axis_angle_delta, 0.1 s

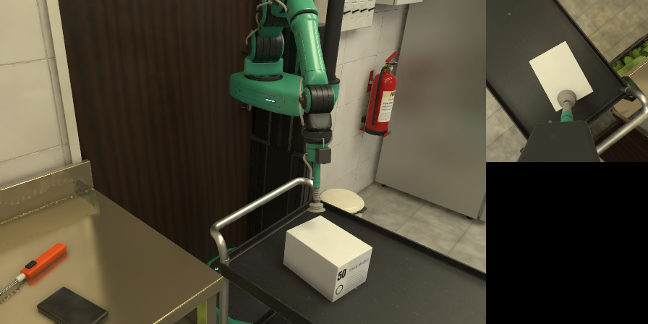R 376 455 135, 12 19 -97, 83 -56 -1, 40. Camera 1175 915 702, -67 -60 -44, -68 74 3

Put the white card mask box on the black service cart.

position: -0.9 -1.3 3.3; rotation: -0.83 0.55 -0.03 0.4
